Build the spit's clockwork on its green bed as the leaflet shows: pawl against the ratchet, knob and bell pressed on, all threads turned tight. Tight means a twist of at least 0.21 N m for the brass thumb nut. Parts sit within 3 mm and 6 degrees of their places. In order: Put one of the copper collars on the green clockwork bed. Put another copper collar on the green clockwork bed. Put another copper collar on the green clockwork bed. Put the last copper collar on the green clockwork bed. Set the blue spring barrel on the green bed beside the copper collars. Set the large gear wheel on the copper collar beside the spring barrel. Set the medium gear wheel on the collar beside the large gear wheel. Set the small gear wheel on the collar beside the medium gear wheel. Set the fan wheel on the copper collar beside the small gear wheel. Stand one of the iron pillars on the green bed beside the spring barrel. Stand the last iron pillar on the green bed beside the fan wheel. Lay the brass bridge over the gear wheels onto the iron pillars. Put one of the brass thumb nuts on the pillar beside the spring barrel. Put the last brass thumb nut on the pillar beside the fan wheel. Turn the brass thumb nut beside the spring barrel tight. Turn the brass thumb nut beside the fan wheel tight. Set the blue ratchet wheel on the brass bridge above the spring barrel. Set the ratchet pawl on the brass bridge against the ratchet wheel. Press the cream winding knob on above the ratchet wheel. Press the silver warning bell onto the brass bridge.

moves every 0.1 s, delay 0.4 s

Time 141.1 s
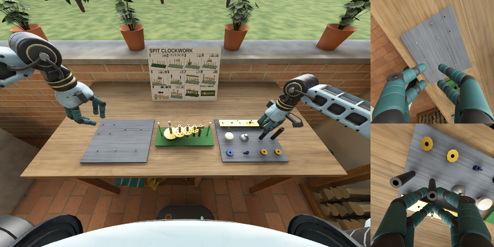C552 R594615334500600500407500462011t519487631i519514631m481506630r481494630e621554263 L417584325500600500547500588021t519519631i519482631m481481631r481518631e377537260 E500552

R500493499
R498484499
R492469499
R483457499
R471449500500499500500
R459449500500498500500
R449457500e485487526
R441466500500497500500e481486530
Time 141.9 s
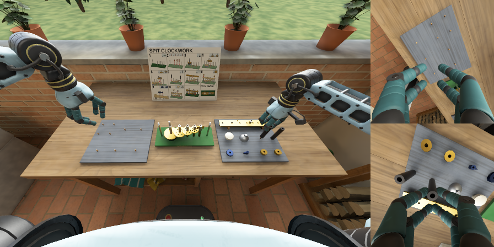C552 R592609334500600500407500462011t519487631i519514631m481506630r481494630e621554263 L417584325500600500547500588021t519519631i519482631m481481631r481518631e377537259 E500552

R436475501500497500500e477489534
R434482500500497500500
R433485500500497500500
R432488500
R432488500500497501500
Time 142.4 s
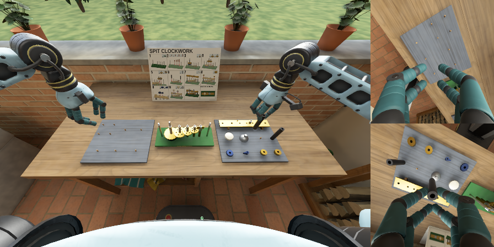C552 R574592335500600500408500460011t519487631i519514631m481506630r481494630e617549270 L417585325500600500547500588021t519519631i519482631m481481631r481518631e377537260 E500552

R432488500500497501500
R433488500500497501500
R433488500500497501500
R433488500
R433488500501497501500
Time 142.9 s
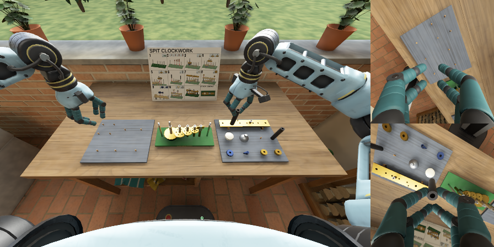C552 R549587336501600500410501457011t519487631i519514631m481506630r481494630e604546285 L417585325500600500547500588021t519519631i519482631m481481631r481518631e377537259 E500552

R433488500
R433488500501497500500
R433488500501497500500
R433487500501497501500
R433488500501497501500
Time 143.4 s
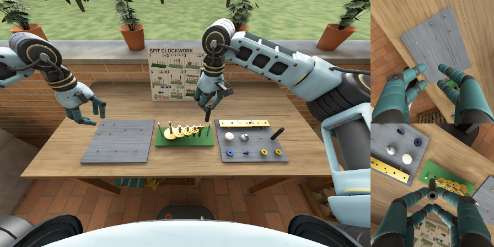C552 R518582337500600500412500453011t519487631i519514631m481506630r481494630e585543297 L417585325500600500547500588021t519519631i519482631m481481631r481518631e377537259 E500552

R434488501501497501500
R437491500501497501500
R442495500
R454506500501498501500
R469518500
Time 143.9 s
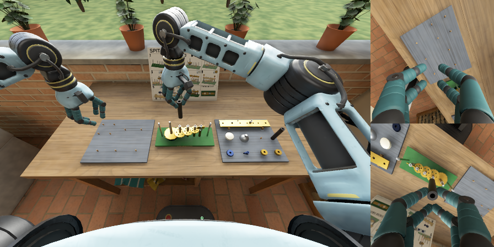C552 R490577337501600499414501449011t519487631i519514631m481506630r481494630e558538302 L417585325500600500547500588021t519519631i519482631m481481631r481518631e378537259 E500552

R484525500
R495526500
R500520500
R501513500
R501506499
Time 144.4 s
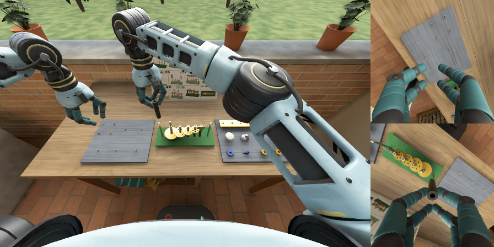C552 R470577338501600499415500447011t519487631i519514631m481506630r481494630e533537297 L417585325500600500547500588021t519519631i519482631m481481631r481518631e378537260 E500552

hold
hold
hold
hold
hold
